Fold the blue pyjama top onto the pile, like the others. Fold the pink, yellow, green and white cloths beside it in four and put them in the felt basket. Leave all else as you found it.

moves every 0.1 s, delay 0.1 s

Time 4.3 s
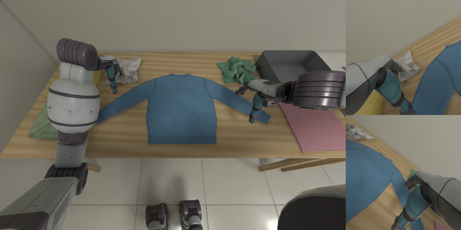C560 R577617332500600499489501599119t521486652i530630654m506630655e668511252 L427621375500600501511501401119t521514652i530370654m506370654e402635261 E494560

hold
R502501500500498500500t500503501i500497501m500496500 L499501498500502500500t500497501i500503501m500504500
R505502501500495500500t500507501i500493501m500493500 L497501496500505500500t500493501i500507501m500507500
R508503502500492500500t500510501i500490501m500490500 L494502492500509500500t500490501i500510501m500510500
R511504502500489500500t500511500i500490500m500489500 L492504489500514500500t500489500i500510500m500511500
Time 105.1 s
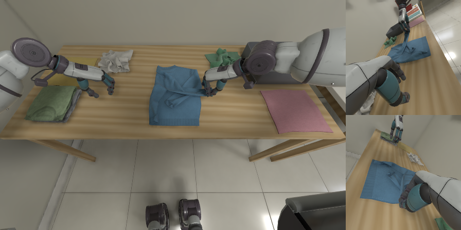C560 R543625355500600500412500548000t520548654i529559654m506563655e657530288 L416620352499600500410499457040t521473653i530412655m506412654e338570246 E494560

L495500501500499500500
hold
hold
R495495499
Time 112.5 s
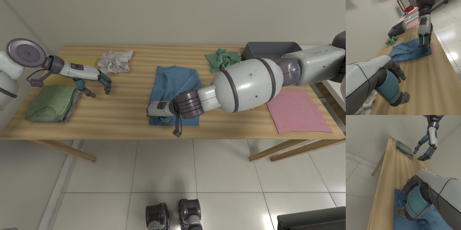C560 R483641327499599513408493539044t521526654i530590655m506591654e616552327 L413620352500600500410500455040t521473653i530412655m506412654e337569244 E494560

R501499499
R501499500
R501499500
hold
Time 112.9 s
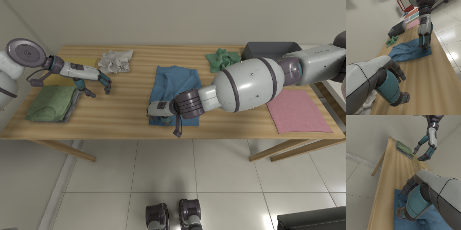C560 R483641327499599513408493539044t522526654i530590655m506591654e617552327 L413620352500600500410500455040t521473653i530412655m506412654e337569244 E494560

hold
R502489499499499500500
R504478498498498500500
R509472498497497499500e510466498
R515474499495495499500 L500500500
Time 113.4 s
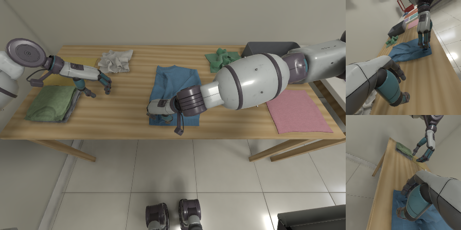C560 R484636326498599512408494538044t522526654i530590655m506591654e619548326 L413620352500600500410500455040t521473653i530412655m506412654e337569244 E494560

R524479503495494499500
R532485506496493499500
R540489508497493499500
R545491510497493499500
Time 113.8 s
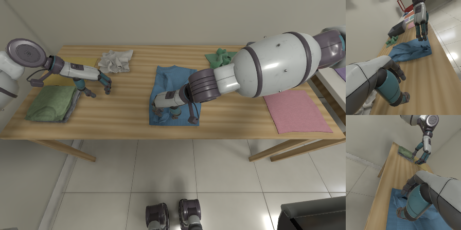C560 R494627327499600506405497530044t522526654i530590655m506591654e627533321 L413620353500600500410500455040t521473653i530412655m506412654e337569244 E494560

R549493511496493499500e537485463
R550495512496493499500e542505457
R550498510497492499500e537511458
R548499510498492499500
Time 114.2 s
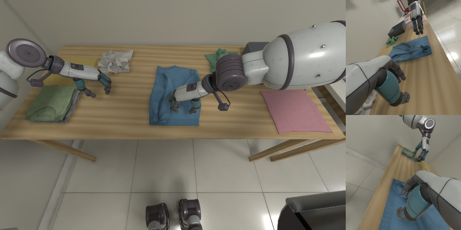C560 R514624331499600502402499520044t522526654i530590655m506591654e644527306 L413620353500600500411500455040t521473653i530412655m506412654e337569244 E494560

R545500510498493499500
R543501510498493499500
R543502510499493499500
R544502510500493499500e517504472
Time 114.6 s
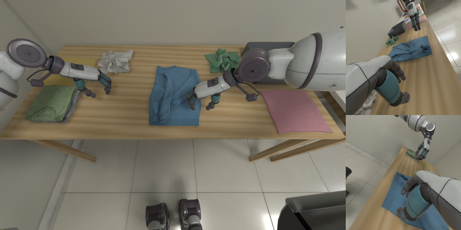C560 R533624335499600500400499509044t522526654i530590655m506591654e655530290 L413620353500600500410500455040t521473653i530412655m506412654e337569244 E494560

R545503510500493499500e514505474
R543502509499494499500e512504477
R535503508499495499500
R525504506499496499500
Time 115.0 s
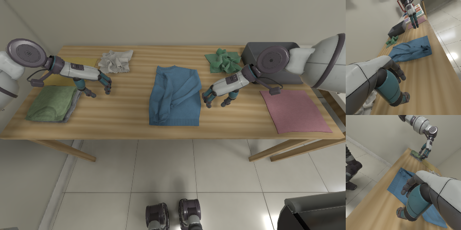C560 R551625339499600500400499499044t522526654i530590655m506591654e661533279 L413620353500600500411500455040t521473653i530412655m506412654e337569244 E494560

R513501504
R505501501500499499500
hold
hold
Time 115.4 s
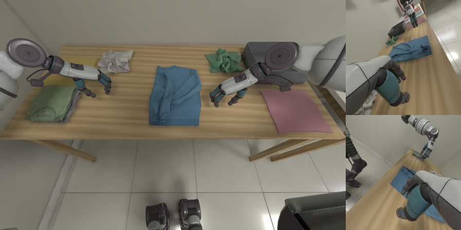C560 R558625340500600500400500495044t522526654i530590655m506591654e663533276 L413620353500600500410500455040t521473653i530412655m506412654e337569244 E494560

L508500501500496500500t500502500i500498500m500497500
L517500501500493500500i500497500
L528500501500489500500
R500500500 L534500502500486500500
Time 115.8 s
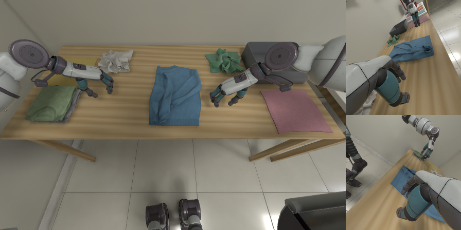C560 R558625341500600500400500495044t522526654i530590655m506591654e663533276 L416620353500600500413500451043t521474653i530410655m506410654e338570245 E494560

L538500503501484500500
L538501502501484500500e508509514
L537501502501485500500
L537501502501485500500
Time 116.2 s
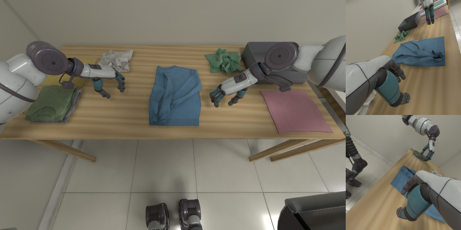C560 R558625340500600500400500495044t522526654i530590655m506591654e663533276 L431620354500600499426500433045t521475653i530409655m506409654e340574250 E494560

L536501502501484500500
L536501502501484500500
L536501502500484500500
L536502502500485500500
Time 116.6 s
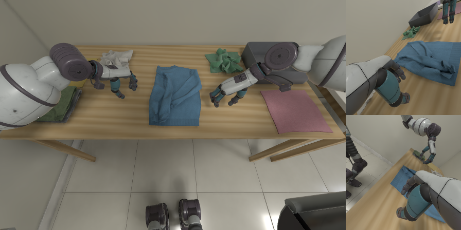C560 R558625340500600500400500495044t522526654i530590655m506591654e663533276 L447621355500600500444500417045t521475653i530409655m506409654e347581258 E494560

L536502503501485500500
L535502502501485501500e528521528
L535502502501484501500e531521529
L536502502501484501500e535522529
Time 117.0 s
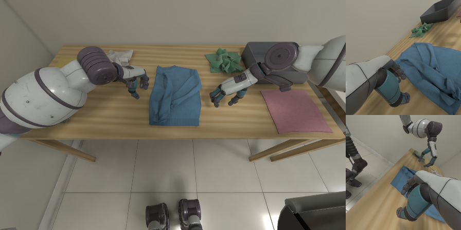C560 R558625340500600500400500495044t522526654i530590655m506591654e663533276 L462621356501600500464500407045t521475653i530409655m506409654e357591269 E494560

L537503502501485500500e538523528
L537504503501485501500e541522528
L538506503501485501500e544521527
L538505503502485501500e546519526
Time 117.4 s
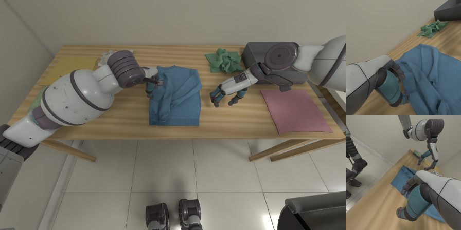C560 R558625340500600500400500495044t522526654i530590655m506591654e663533276 L477622357501600501487501401045t521475653i530409655m506409654e373600281 E494560

L536507502502484501500e546519523
L534509502502484501500e546518521
L532510502501485501500e545516517
L530512502501485501500e543514514
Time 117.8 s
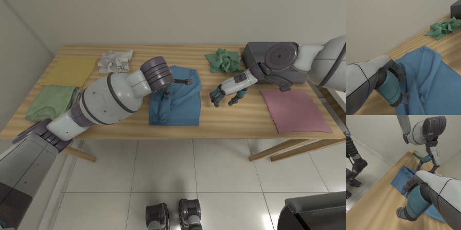C560 R558625340500600500400500495044t522526654i530590655m506591654e663533276 L493625359500600504510504401045t521475653i530409655m506409654e392608291 E494560

L526514501501486501500
L521518500501489501500
L515522500501494501500
L508523500
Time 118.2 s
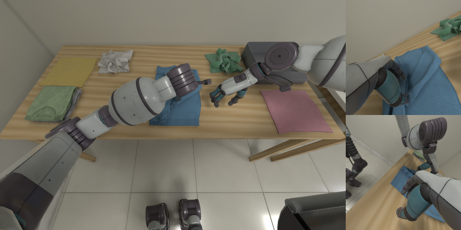C560 R558625340500600500400500495044t522526654i530590655m506591654e663533276 L504631359499600505530505405045t521475653i530409655m506409654e408614295 E494560

L503515500
L501505499500500500500
hold
L500500500
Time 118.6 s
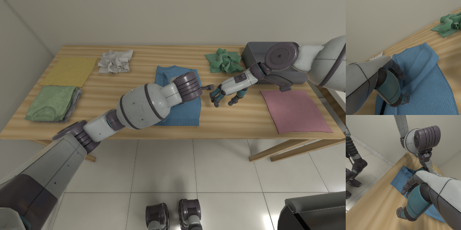C560 R558625340500600500400500495044t522526654i530590655m506591654e663533276 L506637359498600505532506405045t521475653i530409655m506409654e411617293 E494560

hold
hold
L502502501
L503505502
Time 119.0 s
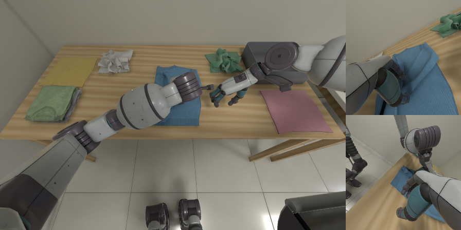C560 R558625340500600500400500495044t522526654i530590655m506591654e663533276 L506637359498600505532505405045t521475653i530409655m506409654e411617293 E494560

L504509503
L504511503
L503512502e501501499
L501512501e499501498
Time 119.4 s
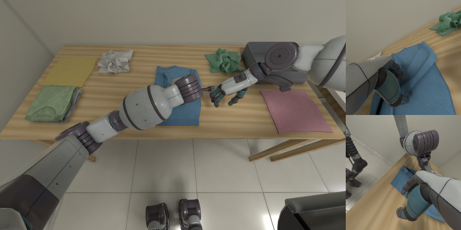C560 R558625340500600500400500495044t522526654i530590655m506591654e663533276 L508641361498600505532505405045t521475653i530409655m506409654e412618293 E494560

L500510500e498502497
L500508499
L500504500
hold
